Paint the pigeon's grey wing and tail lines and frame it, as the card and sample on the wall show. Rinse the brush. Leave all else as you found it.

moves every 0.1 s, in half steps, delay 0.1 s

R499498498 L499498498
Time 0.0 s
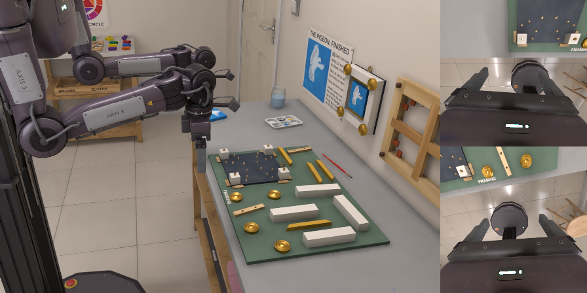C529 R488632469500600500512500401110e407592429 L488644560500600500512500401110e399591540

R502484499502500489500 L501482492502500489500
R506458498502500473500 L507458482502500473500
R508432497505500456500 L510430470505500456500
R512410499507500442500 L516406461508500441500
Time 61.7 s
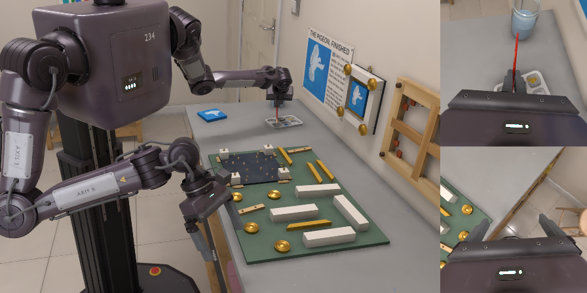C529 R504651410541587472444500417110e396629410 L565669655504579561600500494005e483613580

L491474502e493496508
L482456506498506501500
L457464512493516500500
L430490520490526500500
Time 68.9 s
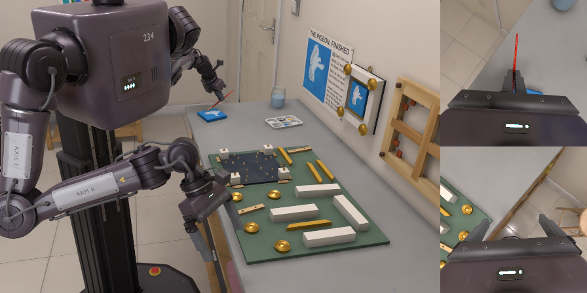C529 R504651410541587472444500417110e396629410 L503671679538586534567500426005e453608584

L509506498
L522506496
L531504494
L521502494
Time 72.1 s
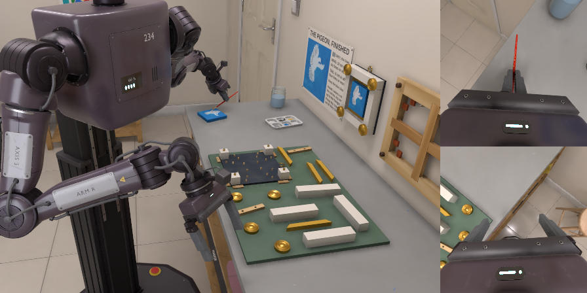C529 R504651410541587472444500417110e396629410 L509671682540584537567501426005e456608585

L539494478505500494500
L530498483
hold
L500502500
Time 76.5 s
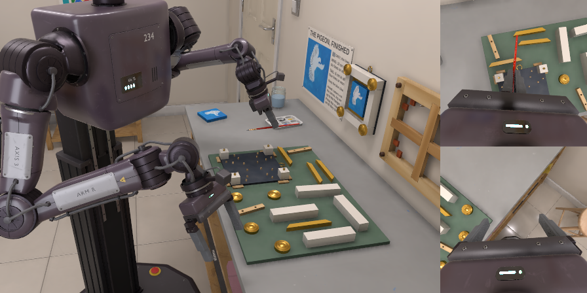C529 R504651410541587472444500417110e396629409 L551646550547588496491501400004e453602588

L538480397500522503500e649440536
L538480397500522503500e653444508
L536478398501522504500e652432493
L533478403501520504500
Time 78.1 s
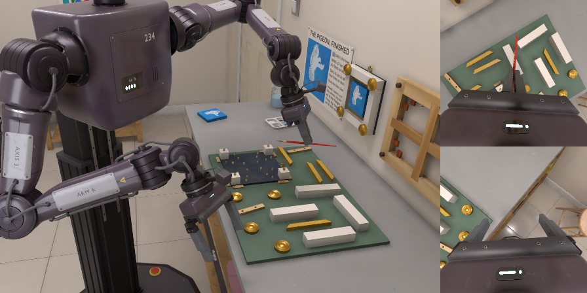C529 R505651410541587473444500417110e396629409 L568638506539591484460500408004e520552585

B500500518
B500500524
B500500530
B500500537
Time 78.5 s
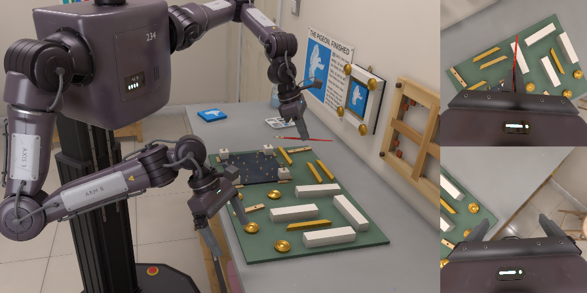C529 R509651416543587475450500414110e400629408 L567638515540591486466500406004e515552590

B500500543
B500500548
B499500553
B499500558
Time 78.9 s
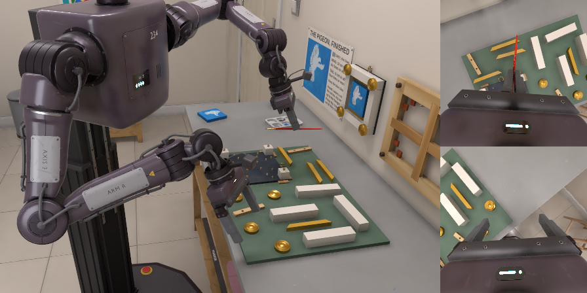C529 R519651428546587481462500408110e412629405 L562638534541591491479500402004e502552601

B500500563
B500500567
L497498500 B500500571
B500500574
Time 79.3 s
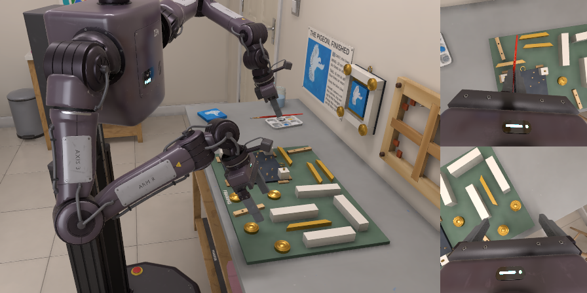C529 R530651448549587491481500402110e428629404 L551638561542591500499500400004e479552614

B500500576
B500500578
B500500581
B499500582
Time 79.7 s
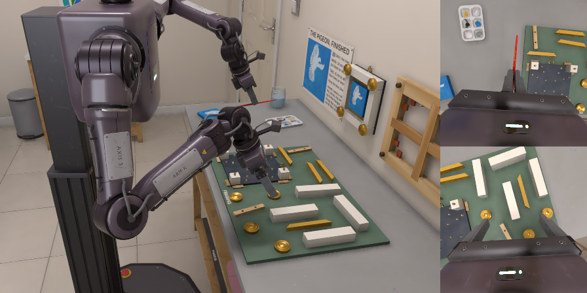C529 R537651475549587503505500400110e449629408 L531638589541591510523500403004e449552623

B499500582
B500500582
B500500582
B500500581
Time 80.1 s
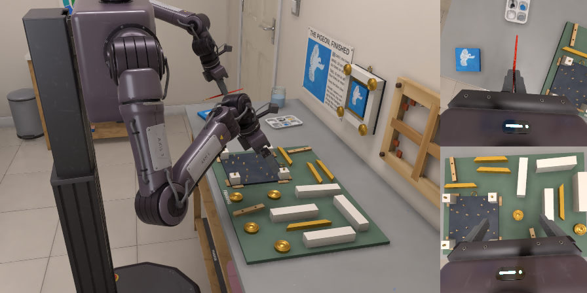C529 R537651507547587517533500406110e474629420 L498638615537591521550500413004e406552624

B500500579
B500500577
B500500575
B500500572
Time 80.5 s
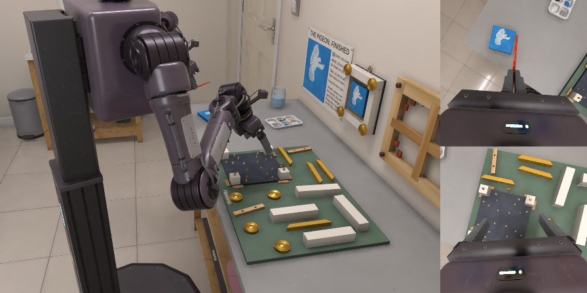C529 R532651531542587526553500415110e486629430 L470638628531591528567500426004e382552619

B499500568
B499500564
B500500559
B500500554
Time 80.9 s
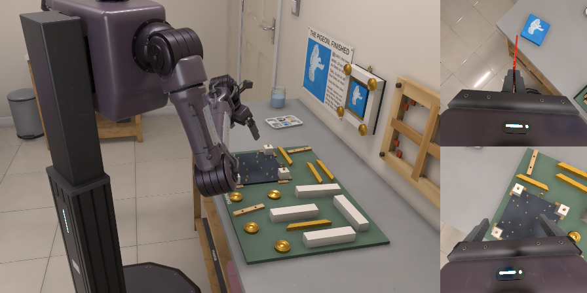C529 R519651554535587535571500429110e500629448 L438638635524591535582500443004e351552603

B500500550
B500500545
B500500538
B500500532
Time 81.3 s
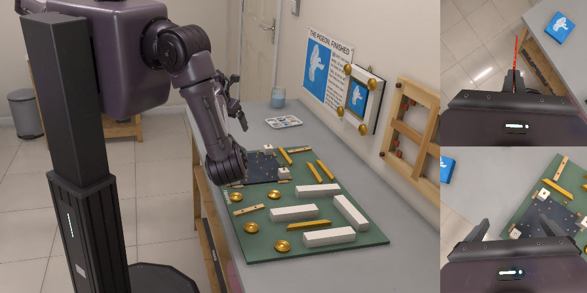C529 R511651566530587539579500439110e505629457 L420638636519591537589500454004e339552594

B500500526
B500500520
B500500513
B500500506
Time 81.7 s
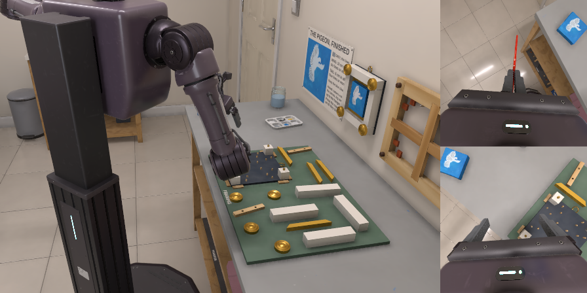C529 R505651572527587541584500445110e507629464 L409638635516591539592500461004e330552587

hold
hold
hold
R500498500502500499500
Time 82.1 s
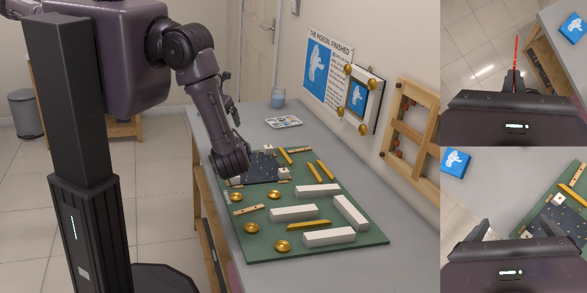C529 R505651573527587542584500445110e508629465 L408638635516591539592500462004e329552586

R500494503503498498500
R500488507505494494500
R498484511507490490500
R500482513510488487500
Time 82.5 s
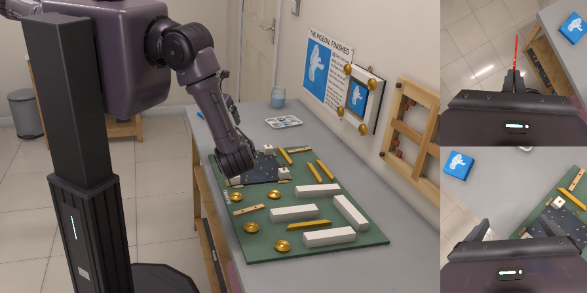C529 R505649574529585545585498448110e510628465 L408638635516591539592500462004e329552586

R498482514512486486500
R498482514512484486500
R497484510512482486500
R498490501509480486500e559456498
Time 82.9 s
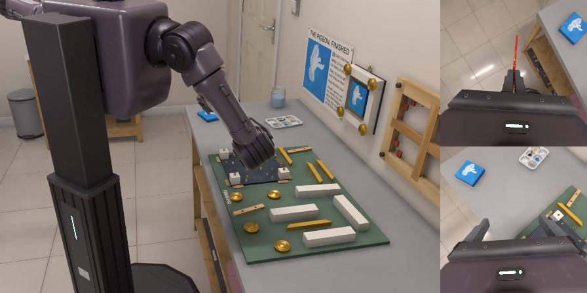C529 R504645578532576557591492459110e526619467 L408638635516591539592500462004e329552586

R504498492508478487500e562446496
R508508481504478489500e562436489
R516518468498480491500e558430484
R527526452494484492500e554422479
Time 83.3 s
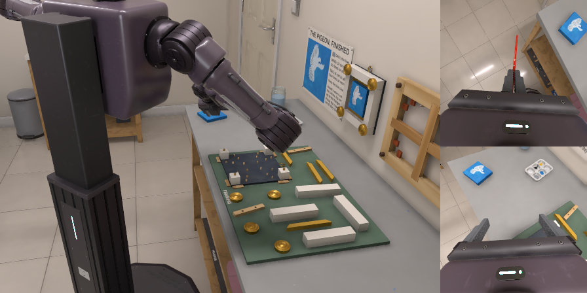C529 R506647575529571564595484474110e540604465 L408638635516591539592500462004e329552586

R539532436489488496500e546414471
R553536420484494499500e538408464
R561538404480502503500e529410458
R570536390476510505500e517412452
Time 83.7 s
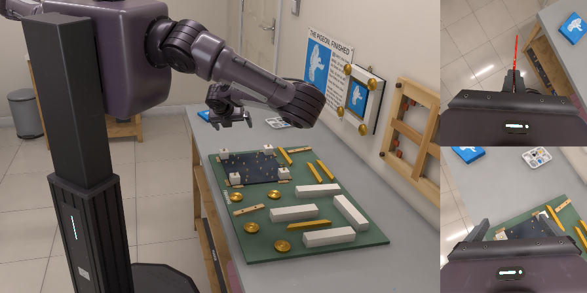C529 R516653561528576558596480480110e548589459 L408638635516591539592500462004e329552586

R572530379474518509500e505416446
R568526367474524512500e490422440
R559520361475530514500e482430436
R546512361478536517500
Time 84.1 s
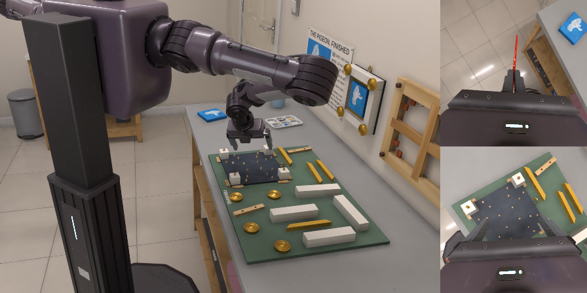C529 R531660533528588538594483469110e549569446 L408638635516591539592500462004e329552586

R530508363479542518500
R513506370480544520500e460466440
R497504382483544520500e456482441
R484502395487544522500e451486444
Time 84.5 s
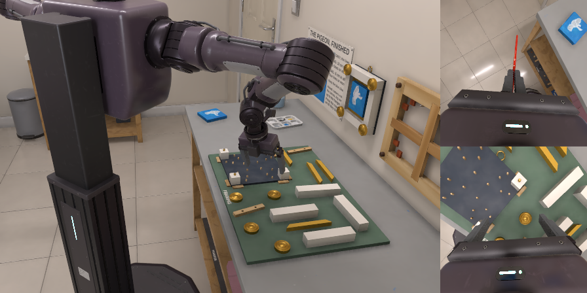C529 R536661501522597514579490440110e538556427 L408638635516591539592500462004e330552586

R472502409488542521500e454490455
R465500424492538519500e457498460 Le501500502
R463500440494534519500e461502464
R462500453495528516500e468510471
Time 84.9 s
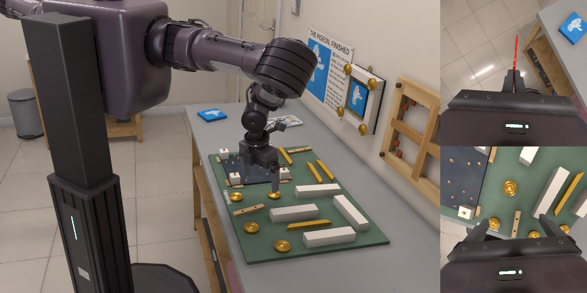C529 R530662485511599503561496421110e530555419 L408638635516591539592500462004e330551586

R466498468497522512500e474508479
R472500476498518511500e481506484
R484500485499512508500e488504491
R491500492
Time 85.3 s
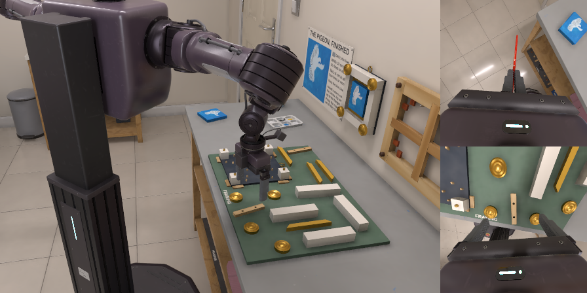C529 R523662479500600500547500412110e522556413 L408638635516591539592500462004e330551586

hold
R499500498500500500500
hold
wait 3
R500500500
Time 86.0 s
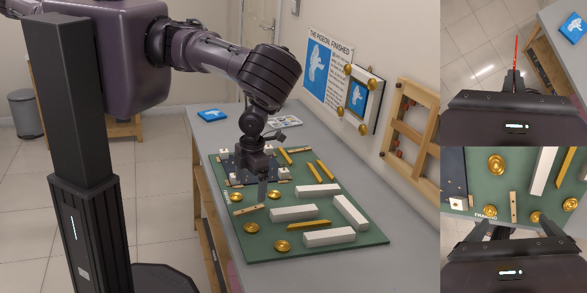C529 R522662478500600500547500411110e522556413 L408638635516591539592500462004e330551586

hold
hold
R500522500500500500460
R500546500500500500460
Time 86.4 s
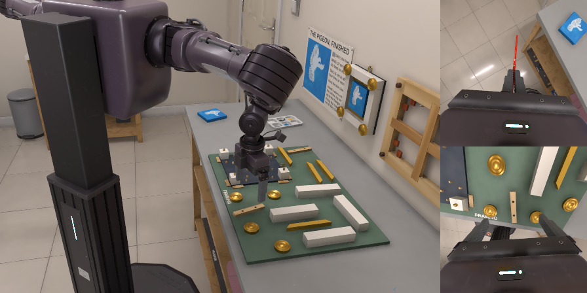C529 R523664479500600500546500411110e524556414 L408638635516591539592500462004e330551586

R500550497500500500460
R500542497
R499524498500500500460
R498506497500500500460
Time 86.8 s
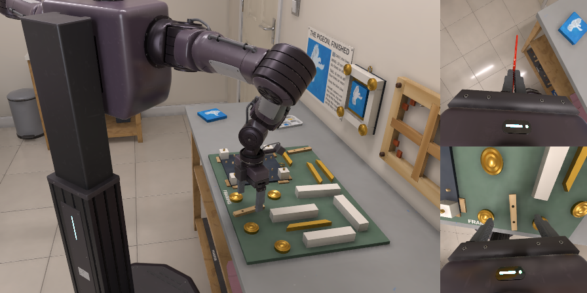C529 R523673479500600499546500411083e529557418 L408638635516591539592500462004e330551586

R498498497502500499460
R499498498502500499471
hold
hold
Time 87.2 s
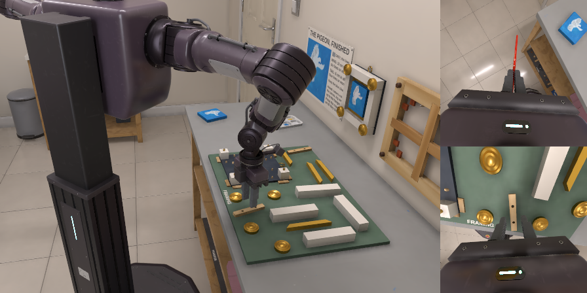C529 R523673478500600500547500411032e529557419 L408638635516591539592500462004e330551586

hold
hold
R500518500500506500500e520500520
R500534500500510500500e540502533
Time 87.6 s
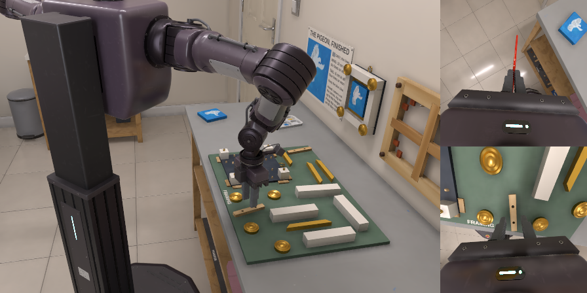C529 R523673479500600500546500411032e529557419 L408638635516591539592500462004e330551586

R502536499e536502535
R502530499e530502530
R499518498
hold
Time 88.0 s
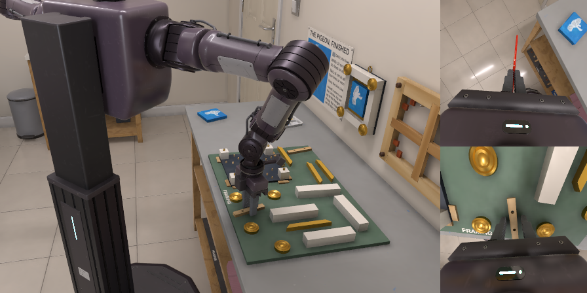C529 R523681479500600500543500410032e537558426 L408638635516591539592500462004e330552586

hold
R497498500500500500468
hold
hold
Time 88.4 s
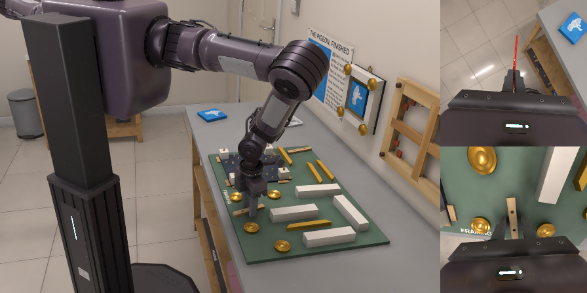C529 R523681479500600500543500410032e537558426 L408638635516591539592500462004e330552586

hold
hold
hold
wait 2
R500472507500496500500
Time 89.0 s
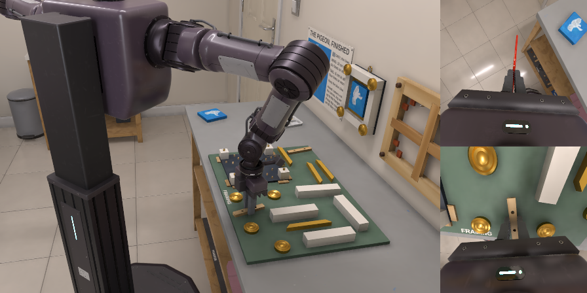C529 R523681479500600500543500410015e537558426 L408638635516591539592500462004e330552586

R500448523501486502500
R499452558500460500500
R500464597500436500500
R500470617500426500500
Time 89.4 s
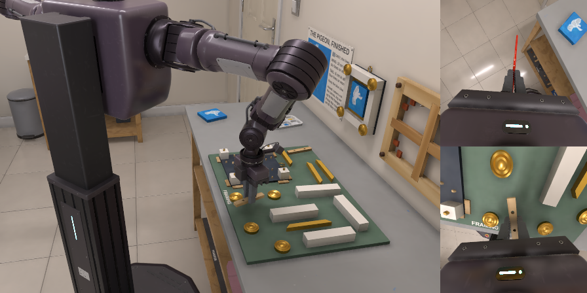C529 R523673485500600500556500417015e537558427 L408638634516591539592500462004e330552586

R501474622500424500500
R500484620500422500500
R499496618502422499500
R498512614502426499500e528516634
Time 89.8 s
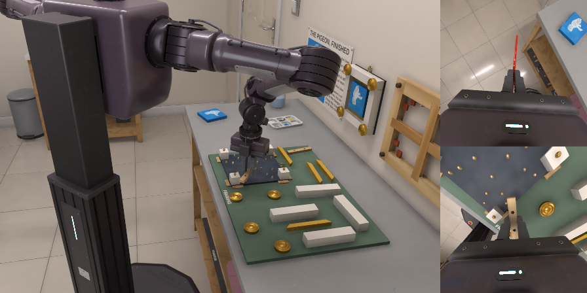C529 R523668516499600500595501469015e554567459 L408638635516591539592500462004e329552586

R499526606502432499500
R500528583502446499500
R498524554500464500500
R499512526502482499500
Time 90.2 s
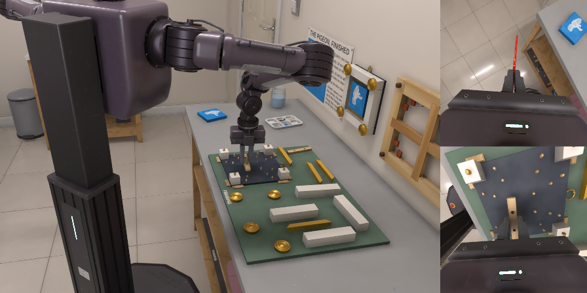C529 R523673535500600500599500512015e555569478 L408638635516591539592500462004e329552586

hold
hold
hold
R502500499
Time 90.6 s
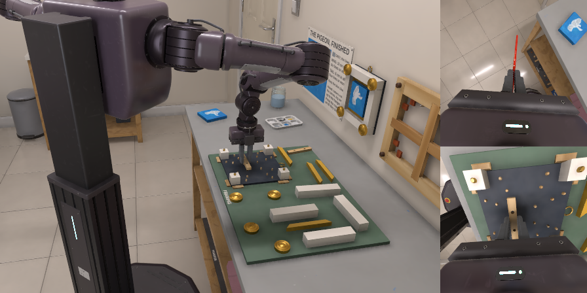C529 R523674539500600500598500520015e555570481 L408638635516591539592500462004e329552586

hold
R500504497
R500510497498500501500
R500514497
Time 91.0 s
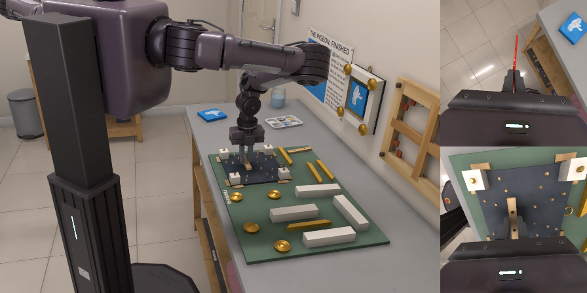C529 R523675539500600500598500520015e555571482 L408638635516591539592500462004e329552586

R500512497
R502510499
R502508499
R500506497
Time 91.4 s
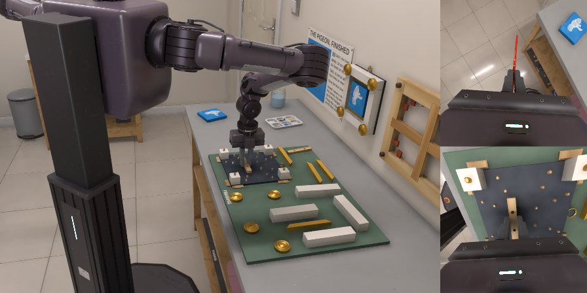C529 R524678539500600499598500520015e555572482 L408638635516591539592500462004e329552586

R500508497
R499506498
hold
hold
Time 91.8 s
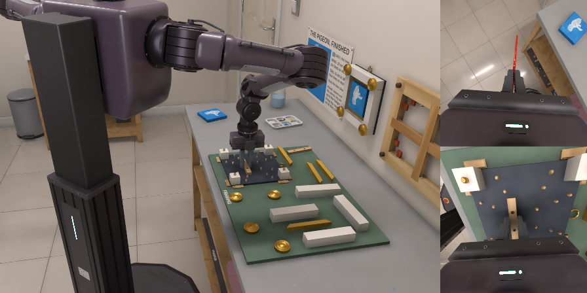C529 R524679539500600500598500520015e555573483 L408638635516591539592500462004e329552586

R500500497500500500511
hold
hold
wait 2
R499500498
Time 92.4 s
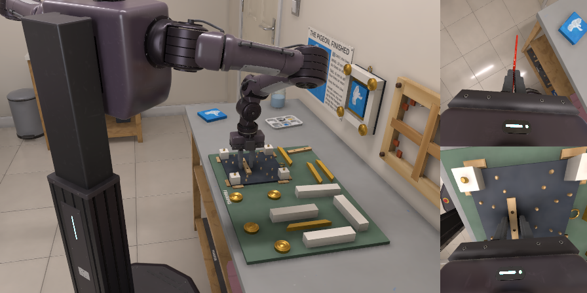C529 R524679539500600499598500520026e555573483 L408638635516591539592500462004e329552586

hold
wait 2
R507472502500504500506
R520446510500514500500
R554452532502542499500
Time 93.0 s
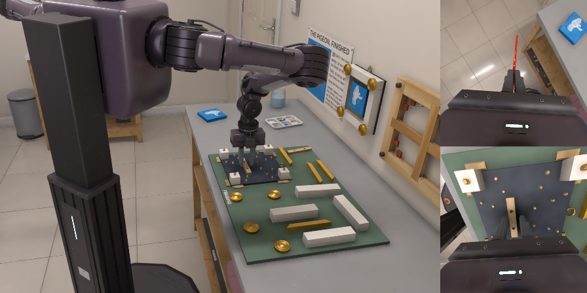C529 R526674540500600500599500515026e555570481 L408638635516591539592500462004e329552586

R587470553500568500500e500488517
R604480565501578502500e498492531
R606484565500580500500e496496541
R605492564500580500500
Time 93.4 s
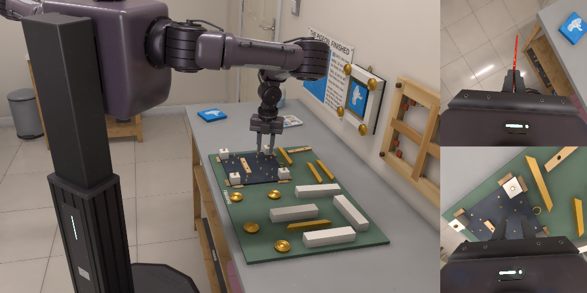C529 R547669553499600500591500459032e555569487 L408638635516591539592500462004e329552586

R604502562500580500500
R600514557499578498500
R594522555500572497500e470514590
R575520544500558497500e465512584
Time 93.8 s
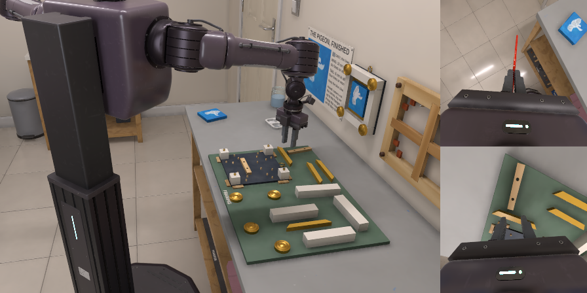C529 R569672567499600499553500415032e550572502 L408638635516591539592500462004e329552585

R556510535502542499500e463516570
R529508516502522499500
hold
hold
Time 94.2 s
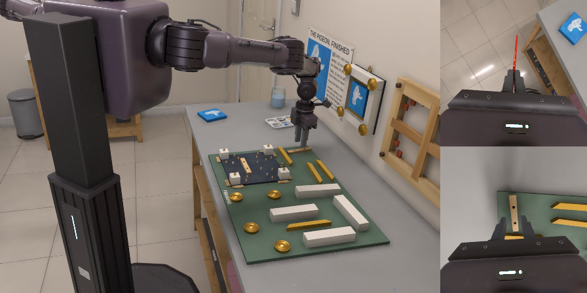C529 R577673572499600500535500406032e546574511 L408638635516591539592500462004e329553585

hold
R500516497
R499532496
R498536494
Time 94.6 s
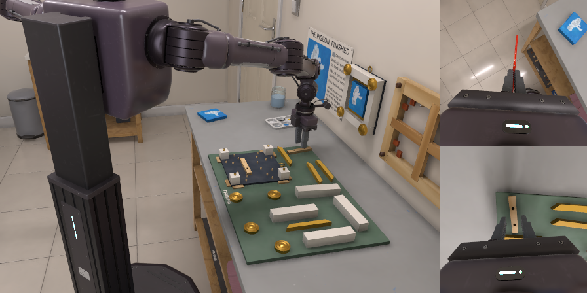C529 R577676572500600500535500406032e545575512 L408638635516591539592500462004e329553585

R499530496
R498516497
R498504497
hold
